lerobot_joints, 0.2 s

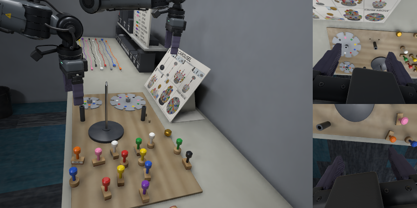R joints -47 18 -16 129 3 -79 -2, 144 -203 209, 0 0 -100, 39 -92 0, 94. L joints 23 -10 -24 81 2 -106 24, 517 18 325, 0 0 -100, 0 -100 0, 94. Torso joints 697. Base. Camera 246 -852 537, 23 85 -48, 97 -20 11
{"right_j1.pos": -47.1, "right_j2.pos": 17.8, "right_j3.pos": -16.4, "right_j4.pos": 128.8, "right_j5.pos": 3.1, "right_j6.pos": -79.0, "right_j7.pos": -1.8, "right_grip.pos": 100, "left_j1.pos": 23.0, "left_j2.pos": -10.2, "left_j3.pos": -24.3, "left_j4.pos": 80.6, "left_j5.pos": 2.5, "left_j6.pos": -105.7, "left_j7.pos": 23.8, "left_grip.pos": 100, "t1.pos": 696.9, "forward.pos": 0.0, "left.pos": 0.0, "turn_left.pos": 0.0}

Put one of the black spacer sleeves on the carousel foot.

{"right_j1.pos": -47.1, "right_j2.pos": 18.1, "right_j3.pos": -16.7, "right_j4.pos": 128.9, "right_j5.pos": 3.0, "right_j6.pos": -78.6, "right_j7.pos": -1.8, "right_grip.pos": 100, "left_j1.pos": 22.8, "left_j2.pos": -10.1, "left_j3.pos": -24.2, "left_j4.pos": 81.0, "left_j5.pos": 2.5, "left_j6.pos": -105.8, "left_j7.pos": 23.8, "left_grip.pos": 100, "t1.pos": 696.9, "forward.pos": -0.1, "left.pos": 0.0, "turn_left.pos": 0.0}
